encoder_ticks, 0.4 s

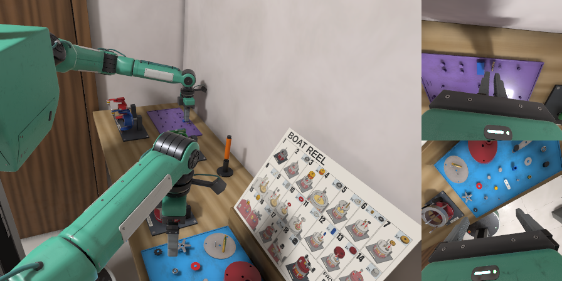R joints 69 54 -69 116 -100 98 -121, 517 -256 999, 0 0 -100, 0 -100 0, 110. L joints 33 67 -39 75 72 -82 15, 543 635 840, -1 0 -100, 27 -96 0, 11. Torso joints 680. Base. Camera 530 -764 1536, 9 86 -50, 100 -6 8
2835,2658,1259,3363,916,3167,672,110,2425,2809,1608,2898,2869,1114,2222,11,680,0,0,2048

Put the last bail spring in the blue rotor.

2835,2658,1259,3363,916,3167,672,110,2414,2795,1603,2882,2858,1135,2224,11,680,0,0,2048
